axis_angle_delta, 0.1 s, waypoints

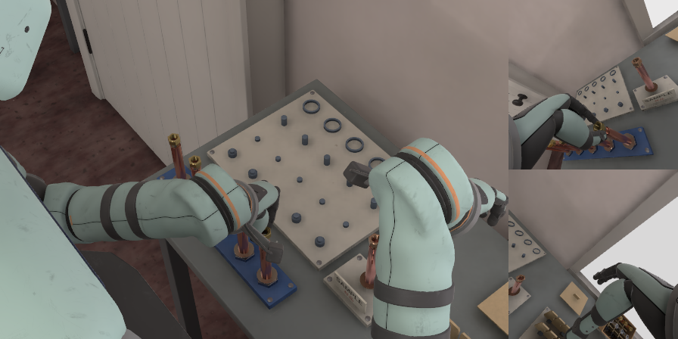R 448 -131 269, 0 0 -100, 100 0 0, 81, tips 13 -10 103, 18 89 104, 3 90 105. L 344 89 124, 0 0 -100, -88 -47 0, 5, tips 14 -28 104, 14 -52 106, 6 -37 53. Base. Camera 2 -404 998, 35 52 -78, 80 -61 -4

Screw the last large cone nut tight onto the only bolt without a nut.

right position: 0.1 0.1 0.0; rotation: -0.64 -0.76 -0.07 0.1; thumb: 0.0 0.0 0.0
left position: 0.0 0.1 -0.1; rotation: -0.02 0.01 -1.00 25.6; gripper: 0.0; thumb: 0.1 -1.1 -0.3; index: 0.1 1.1 -0.3; middle: 0.0 0.0 0.0
base: 0.0 -0.1 0.0
